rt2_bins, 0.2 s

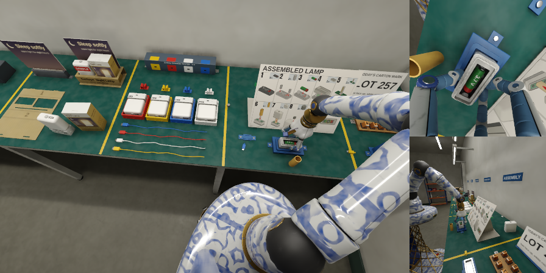R 513 -9 39, -6 2 -100, 93 36 -5, 34, tips 0 -36 146, 8 17 140, -8 17 140. Base. Camera -4 180 788, 43 21 -88, 44 -90 0

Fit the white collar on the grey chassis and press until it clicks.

0 128 129 136 128 128 128 219 128 106 135 132 141 134 123 141 134 128 128 128
